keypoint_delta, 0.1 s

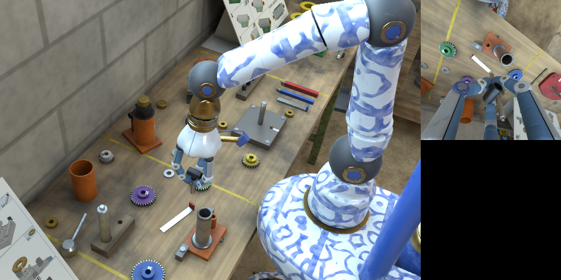R 22 777 695, -5 100 -9, -45 -10 -89, 4, tips 0 -8 146, 10 6 145, -10 6 145. Base. Camera 962, 5 69 72, 100 -7 0

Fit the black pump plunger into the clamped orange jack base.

R539506503501500495505501503t500512493i487492492m513492492 B500500500
